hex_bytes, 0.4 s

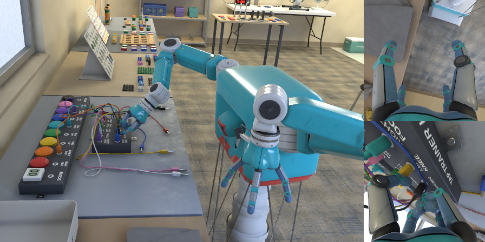R -200 662 1341, -67 70 -26, 37 0 -93, 40, tips 0 -38 113, -12 0 96, 0 15 123, 18 0 75. L 199 481 705, 0 100 0, 31 0 95, 126, tips 0 73 123, 73 0 123, 0 -73 123, -73 0 123. Base. Camera 1506, 3 41 91, 100 -6 0

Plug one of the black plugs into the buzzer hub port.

82881B7B6800800800A888008287DC800800800800800800800800800800800800800800800000800800800800800800800800800800800800800800800
